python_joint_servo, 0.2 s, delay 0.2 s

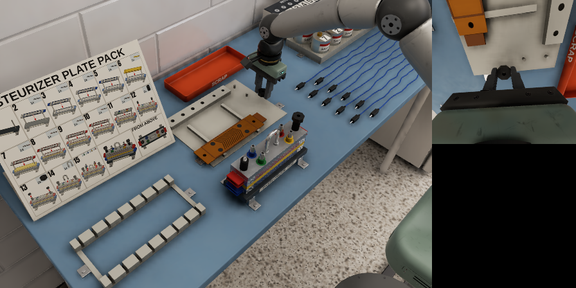R joints -4 51 -5 75 4 54 -90, 674 11 907, 0 0 -100, 100 -3 0, 29. Torso joints 548. Base. Camera 95 825 1724, 47 -50 -73, -70 -71 4
arm.servo_j([-0.065, 0.888, -0.081, 1.304, 0.076, 0.947, -1.575])
arm.gripper.move(0.029)
torso.move(0.548)
base.move(0.000, 0.000, 0.000)

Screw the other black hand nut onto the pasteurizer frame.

arm.servo_j([-0.128, 0.715, -0.102, 1.322, 0.071, 1.104, -1.559])
arm.gripper.move(0.000)
torso.move(0.549)
